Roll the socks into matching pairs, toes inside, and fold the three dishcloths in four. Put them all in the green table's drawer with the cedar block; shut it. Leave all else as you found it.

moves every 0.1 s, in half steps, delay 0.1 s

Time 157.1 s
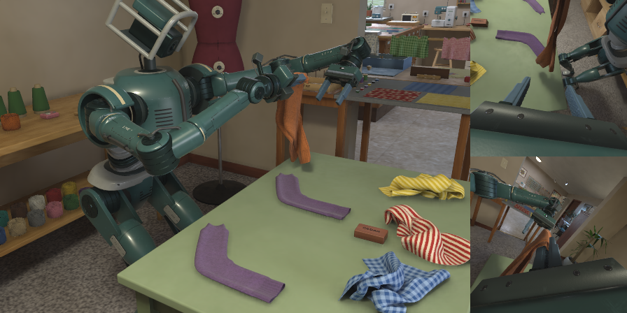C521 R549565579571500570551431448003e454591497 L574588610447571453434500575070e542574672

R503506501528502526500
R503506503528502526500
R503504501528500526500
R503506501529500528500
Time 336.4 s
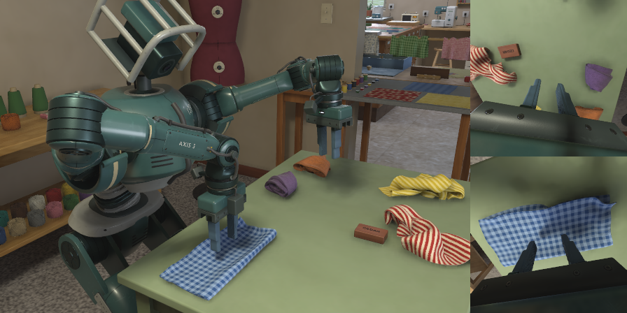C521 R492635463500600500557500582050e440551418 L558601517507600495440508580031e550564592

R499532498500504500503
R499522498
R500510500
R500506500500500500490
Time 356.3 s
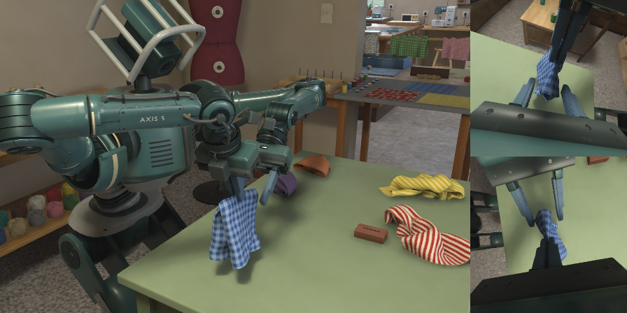C521 R500601454516594531589500455004e419548415 L506605463465564432411500546043e553574570

L500500500500500500461
hold
hold
hold
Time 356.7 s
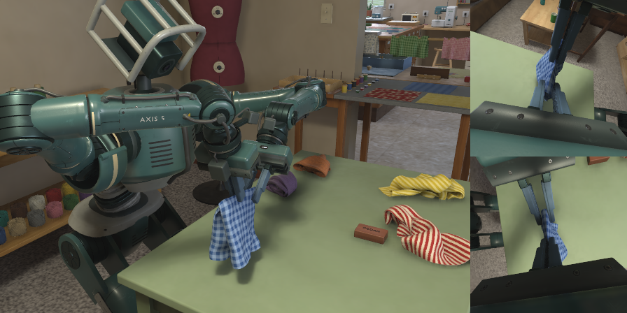C521 R500601454516594531589500455004e419548415 L506605463465564432411500546007e553574570

hold
hold
hold
L501496502
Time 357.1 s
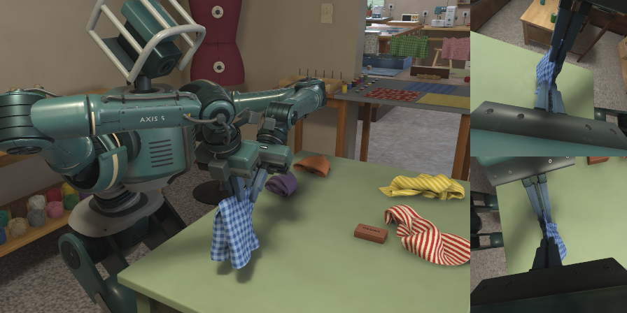C521 R500601454516594531589500455004e419548415 L506605463465564432411500546004e553574570

L501490502
L501486502
L504484502
L504488502
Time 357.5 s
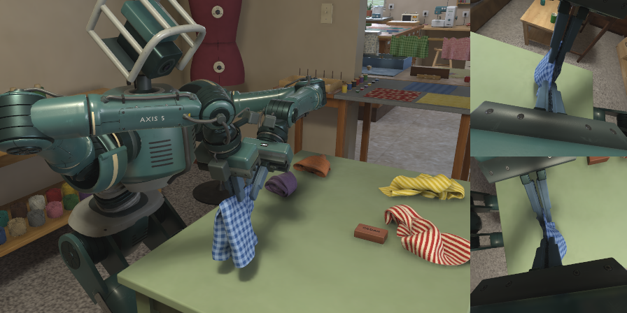C521 R500601454516594531589500455004e419548415 L506603464465564432411500546004e553573571

hold
L500498500
hold
L500498500
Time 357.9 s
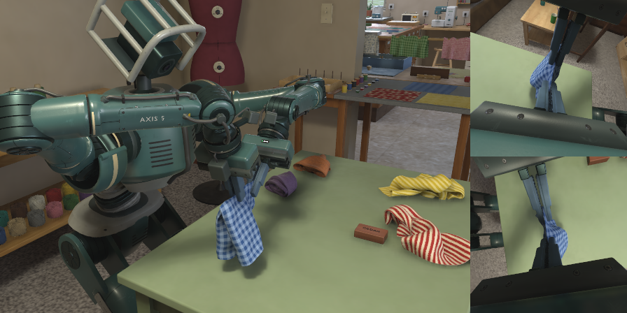C521 R500601454516594531589500455004e419548415 L507602464465564432411500546004e553573571

hold
hold
hold
hold
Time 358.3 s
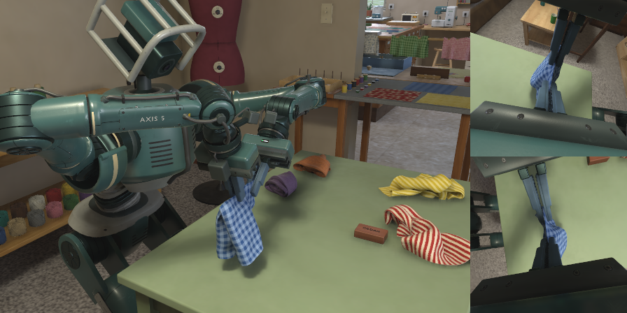C521 R500601454516594531589500455004e419548415 L507601464465564432411500546004e553573571

hold
hold
hold
hold
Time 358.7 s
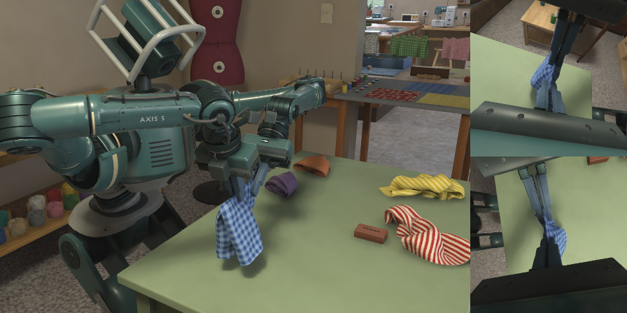C521 R500601454516594531589500455004e419548415 L507601464465564432411500546004e553573571

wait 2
R511500481 L512500482
R524502460 L525502462
R537504443 L535502444
R541504435e529504500 L540502436e493508452
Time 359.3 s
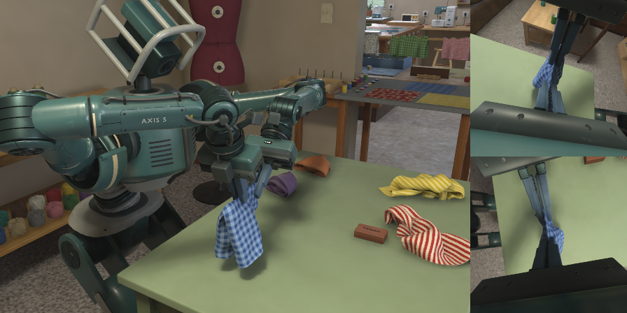C521 R503601448516594531589500455004e421549414 L510602459465564432411500546004e553575566

R544502428 L545502430e490508447
R546502427 L547502429
R544504431 L545502433
R536506441497502499500 L537502443
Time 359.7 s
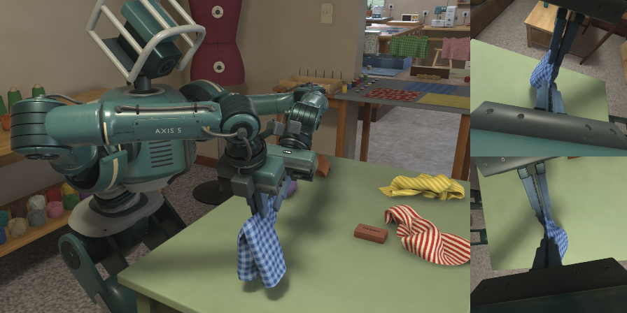C521 R512602434515594531589501455004e429551414 L519602444464565432411499546004e550577553

R524506453 L527502454
R516506466 L517504467
R502510484 L503506486
R490514499 L491510501
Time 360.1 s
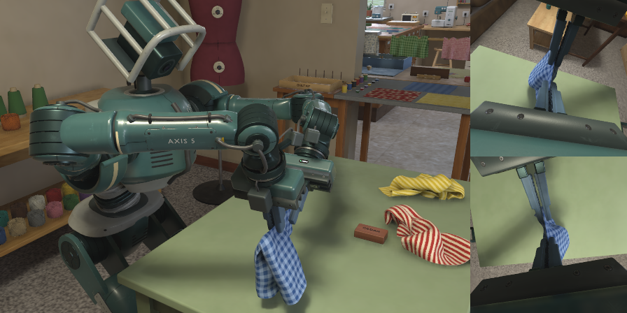C521 R517603425515594531589500454004e433553414 L524603435465564432411500546004e548579547

R478518510 L479516511
R471522514e471500492 L472522516
R468522516e467500493 L467522519
R467520519e467502493 L468520521
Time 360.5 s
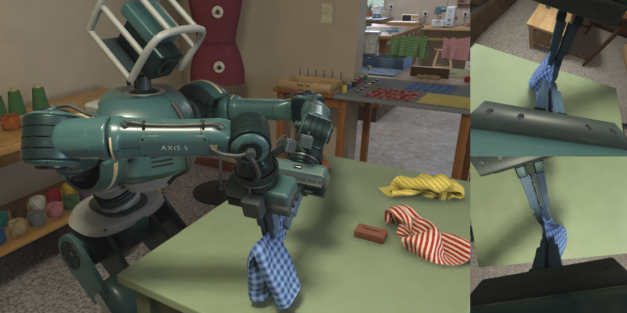C521 R512607427516594530589500454004e427554413 L519607438465564432411500546004e549579549

R464518521e464504492 L466516522
R465514523e465504494 L466512525
R463510524e463504495 L463510527499500498500
R460512526500500500500e461506495 L461510528
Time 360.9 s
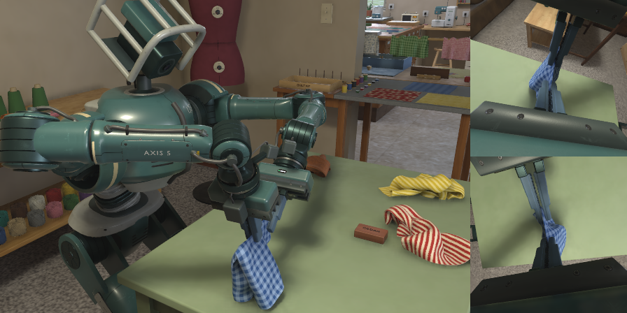C521 R505610432516594530589500454004e420555411 L512610442465564432411500546004e550578553

R458510527499500498500e459506496 L460508526
R458512527 L456510528
R458512527 L459512529
R458514527e463528491 L461514528499500498500
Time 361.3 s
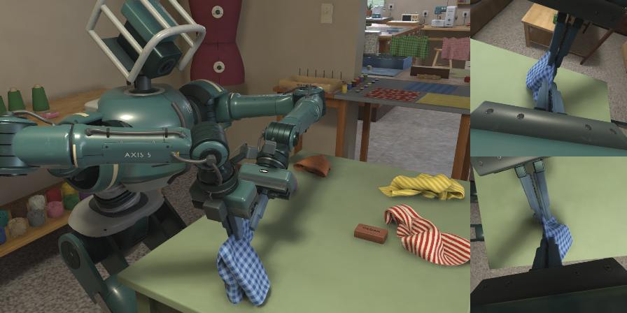C521 R496613437517594530589498454004e411556410 L503612448466564431411501546004e551575555

R460520526499500498500 L461520528
R460528523 L460526526499500498500
R462536522499500498500 L463534524498500497500
R465540523499500498500 L463538524
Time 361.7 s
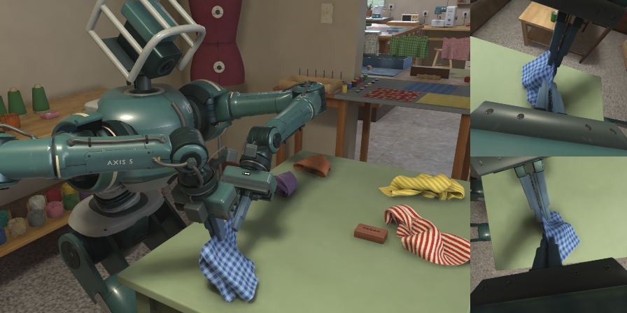C521 R488617443518594529589497454004e404563409 L495617453467564431411503545004e550574556

R465542523497498499500 L464540526499502498500
R466542522497498499500 L468540523499502498500
R467540519499500498500e472534497 L469540522498500497500e499526496
R469540518e472538497 L468540521
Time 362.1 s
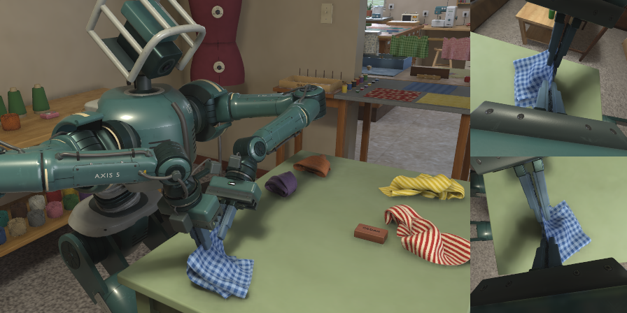C521 R481626448519594528589495455004e398568408 L488626458467564430411505546004e551579555

R470538517499500498500e477526501 L470536520
R473536517e479520501 L474534519
R478528514e484520501 L478526517499500498500
R484520508 L484518513
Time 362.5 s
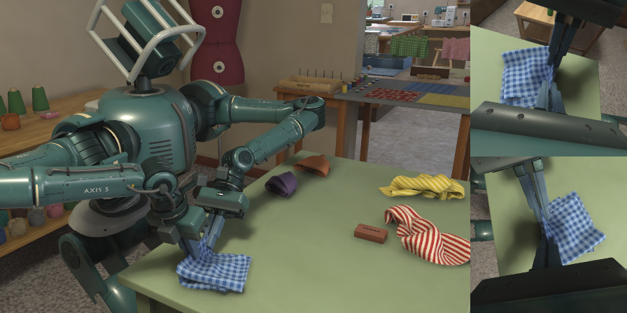C521 R475633452521594528589494455004e393574409 L482633462468564430411506545004e551586554

R492510503497500499500 L492510505
hold
R499502498
hold
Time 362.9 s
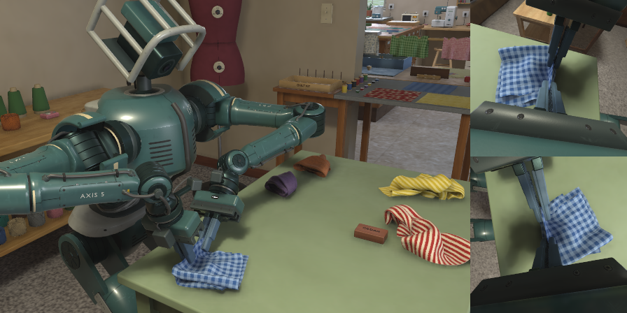C521 R473635453521594527589493455004e392575409 L480634463469563429411507545004e551588553

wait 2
R496500501500500500511 L496502505500500500511
R492498503500500500526 L493498507500500500526
R493494504 L491494508
R495488503500500500516 L493486507502502499516
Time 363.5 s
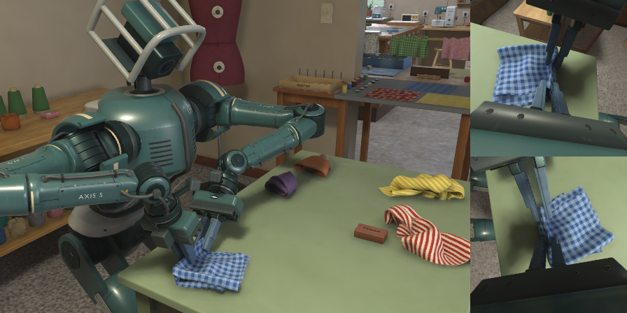C521 R472635453522594527589493455020e391575409 L479634464469563429411507545021e551589553

R493476497 L497478514
R492462491 L504468521500500500500
R493452485 L513462532
R496448486498498501500 L521462536502500499500e509454544
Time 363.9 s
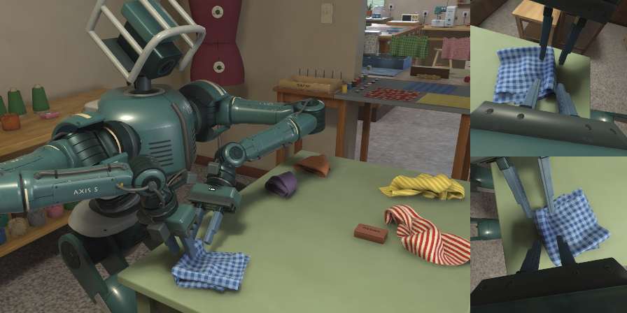C521 R471629452522594527589493455032e388576410 L479629467469563429411507545032e552584558

R502456489496488501500 L528466536506506494500
R509466492492476498500 L535470535511510488500
R521472491490470499500 L545474533514512484500
R527474490490468499500 L555474529514512484500
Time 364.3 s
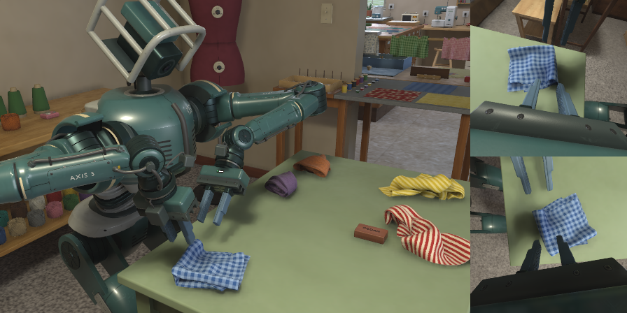C521 R472620449519595525593491465032e392571410 L485622475470569434414510550032e552570567

R533474488489470498500 L565476527514512484500
R539474487489470498500 L571474525515514483500
R545476485489470498500e552460500 L577474524515514483500
R551478483489470498500 L584476522515514486500
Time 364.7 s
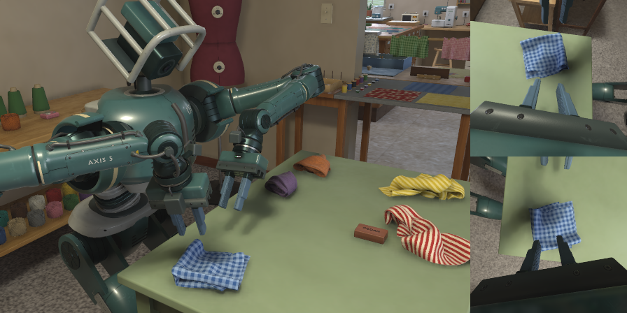C521 R479615447514597522599488488032e402564409 L500616481473579444420514559032e552564577

R553478482489470498500 L588478522514512484500
R555478481489470498500 L591478519514512484500
R556480480489470498500 L594478516515514483500
R559480481489468498500 L595478514515514483500e496488505
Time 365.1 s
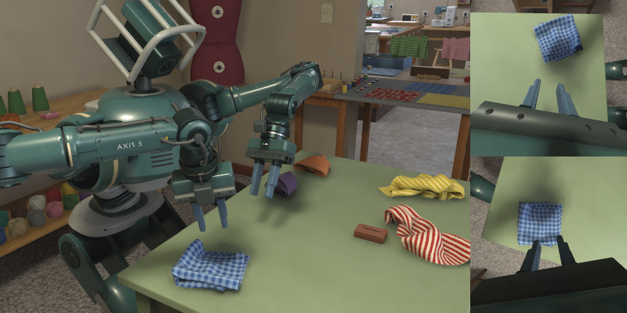C521 R491610443511598517598487511032e414558410 L518611485478586455428516567032e552564582

R559482481489468498500 L592480514512512482500
R556484483491470497500e554480513 L590482513512512482500
R553486482489470498500 L586484511515512483500
R550486482488470496500 L582486509515512483500
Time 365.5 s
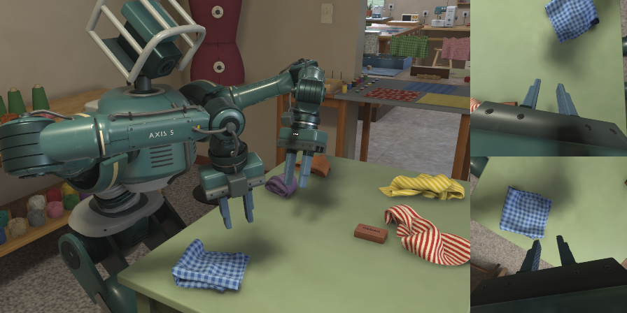C521 R503606439509599513593487534032e427554412 L538607488485593466436517575032e551562581

R547488484488470496500 L575488509514512484500
R541490486489470498500 L568488509512512482497
R536492489489470498500 L557490506514512481500
R528494489489470498500 L547492506515512483500
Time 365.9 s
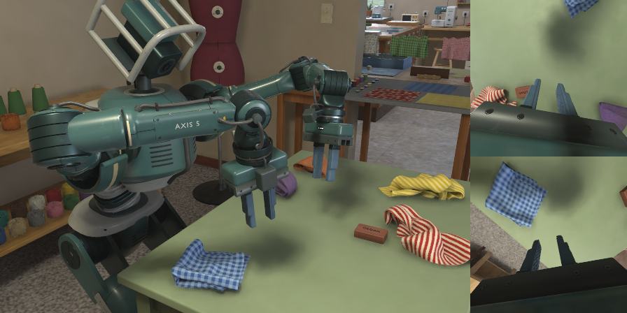C521 R512604436508599507583490555032e435553415 L553604490494597476445517582029e550560577

R521496491489468498500 L534494504515514483500
R513496494491472497500 L524496504512512485500
R506498498493482497500 L511498502508508490500
L503500501
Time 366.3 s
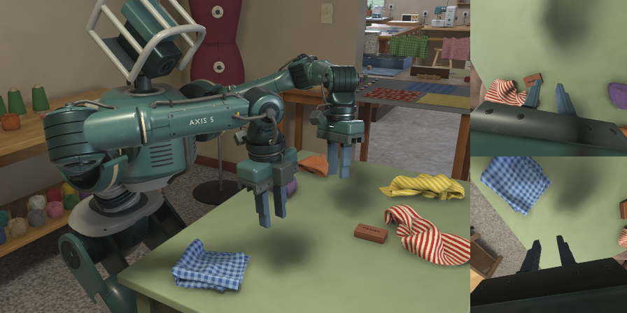C521 R516603434509600502569493572032e438554416 L560603491503599486455514588029e549558572

hold
hold
hold
B500503500
B500509500
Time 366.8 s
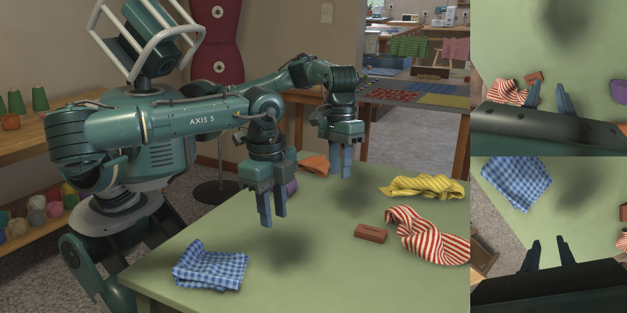C521 R516603434509600501568493573032e438554416 L560603491503599487455513589029e549558573

B500516500
B500521499
B500526499
B501531499
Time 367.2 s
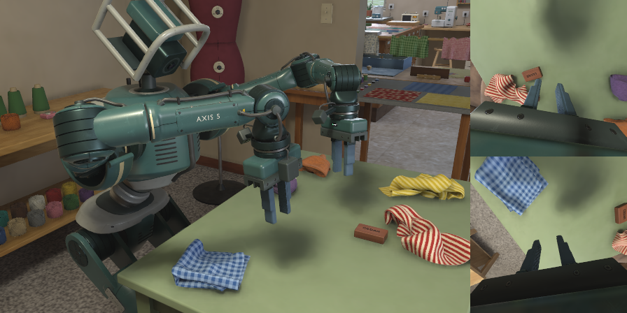C521 R520603440509600501568493573032e442554423 L563603497503599487455513589029e554558579

B501534499
B501536499
B500536499
B500535499
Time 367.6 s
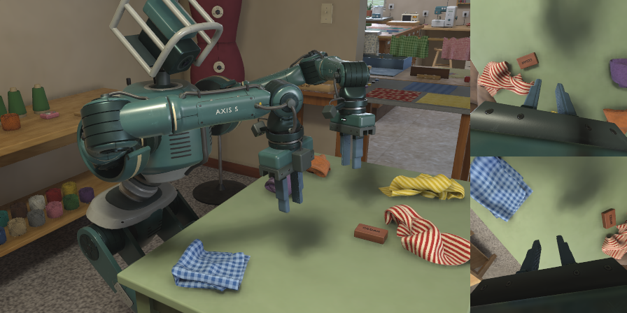C521 R528603452509600501569493572032e451554435 L572603508503599487456513589029e563558591

B501533499
B501530499
B501526499
L500500500 B500522499
